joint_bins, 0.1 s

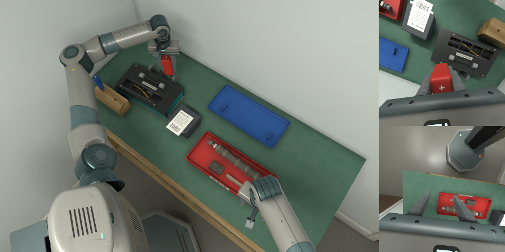R joints 113 22 -105 114 -73 76 -124, 503 -41 263, 0 0 -100, -51 86 0, 72. L joints 53 91 -50 93 91 -92 66, 438 687 203, 0 0 -100, -90 45 0, 42. Torso joints 747. Base. Camera 299 -163 1297, 10 44 -89, 93 -35 -7

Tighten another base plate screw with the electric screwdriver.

128 128 128 128 128 128 128 144 129 127 129 127 128 126 132 63 128 128 128 128
